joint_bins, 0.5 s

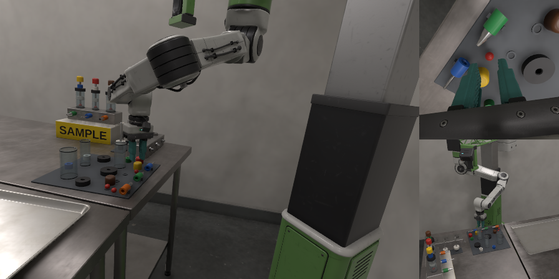R joints -121 76 115 114 -66 -74 -9, 485 297 74, 0 0 -100, -17 99 0, 27. Torso joints 558. Base. Camera -314 545 373, 79 -56 -24, -55 -83 12

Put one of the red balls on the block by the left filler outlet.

131 115 143 110 142 142 132 73 128 128 128 128
